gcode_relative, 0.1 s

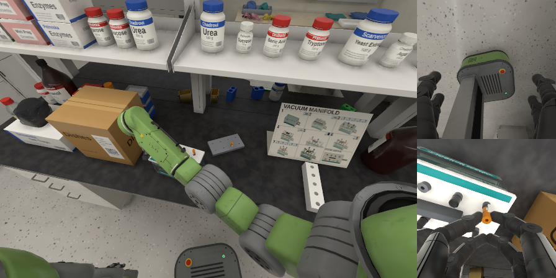R 556 163 1084, 26 -3 -97, 10 99 -1, 7, tips 18 -11 147, 18 12 147, -18 5 146, -18 -6 146. L 98 436 694, -7 -28 -96, 97 -26 0, 126, tips 18 74 147, 18 -74 147, -18 -74 147, -18 74 147. Base. Head -8 51. Camera 108 -7 1684, 62 -9 -78, -14 -99 0

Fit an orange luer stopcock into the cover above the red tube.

T1 G91 G1 X-0.2 Y0.0 Z-1.0 A0.0 B0.0 C0.0 S0.0
